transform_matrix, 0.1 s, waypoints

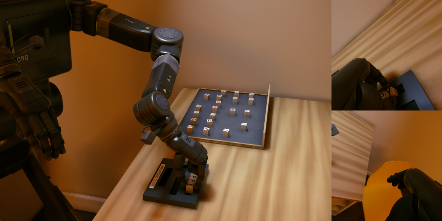R 413 -252 244, 0 0 -100, 100 0 0, 96, tips 15 -12 123, 21 106 124, 4 106 125, -13 107 122, -28 104 102. L 574 64 33, 0 1 -100, -93 -38 0, 6, tips 16 -32 125, 16 -60 126, 6 -45 62, -10 -43 56, -22 -42 51. Base. Camera 1027 -663 619, -54 74 -41, 81 59 0
right matrix: 0.001 1.000 -0.003 0.413 1.000 -0.001 0.000 -0.252 0.000 -0.003 -1.000 0.244; gripper: 0.096; thumb: 0.015 -0.012 0.123; index: 0.021 0.106 0.124; middle: 0.004 0.106 0.125; ring: -0.013 0.107 0.122; little: -0.028 0.104 0.102
left matrix: 0.378 -0.926 0.000 0.574 -0.926 -0.378 0.010 0.064 -0.010 -0.004 -1.000 0.033; gripper: 0.006; thumb: 0.016 -0.032 0.125; index: 0.016 -0.060 0.126; middle: 0.006 -0.045 0.062; ring: -0.010 -0.043 0.056; little: -0.022 -0.042 0.051
base: 0.000 0.000 0.000

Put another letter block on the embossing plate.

right matrix: 0.000 1.000 -0.002 0.413 1.000 0.000 -0.001 -0.251 -0.001 -0.002 -1.000 0.244
left matrix: 0.378 -0.926 0.003 0.574 -0.926 -0.378 0.016 0.065 -0.013 -0.009 -1.000 0.031; gripper: 0.005; thumb: 0.016 -0.031 0.124; index: 0.016 -0.061 0.126; middle: 0.006 -0.044 0.063; ring: -0.011 -0.043 0.056
base: 0.000 0.001 0.000
